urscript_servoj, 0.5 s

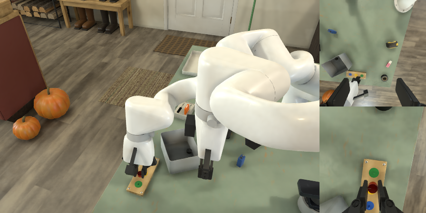R joints 59 45 -36 88 43 55 -84, 592 22 70, 0 18 -98, 100 0 0, 21. L joints 44 -23 -10 122 -4 81 -144, 367 138 333, 0 0 -100, 0 100 0, 89. Camera 369 558 841, 19 -74 -64, -97 -23 -3
servoj([1.0223, 0.7926, -0.6369, 1.5370, 0.7475, 0.9587, -1.4596]) # right
rq_move(196) # right
servoj([0.7708, -0.4029, -0.1694, 2.1287, -0.0669, 1.4111, -2.5162]) # left
rq_move(0) # left

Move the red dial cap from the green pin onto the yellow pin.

servoj([1.0135, 0.7488, -0.6417, 1.6177, 0.7438, 0.9320, -1.5075]) # right
rq_move(220) # right
